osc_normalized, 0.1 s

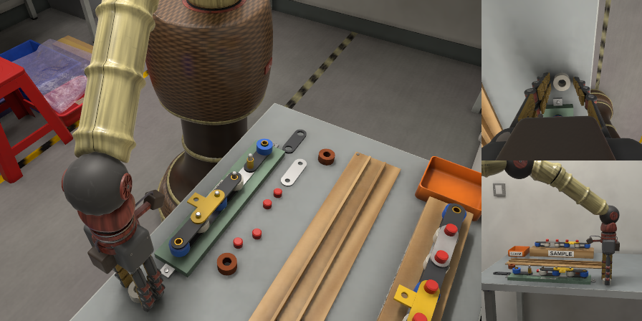R 222 -775 804, 0 0 -100, -98 19 0, 51. Base. Camera 531 -1027 1481, -27 64 -72, 93 37 -1

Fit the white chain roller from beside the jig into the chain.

[0.000, 0.000, 0.000, 0.000, 0.000, 0.000, 0.60, 0.000, 0.000, 0.000]
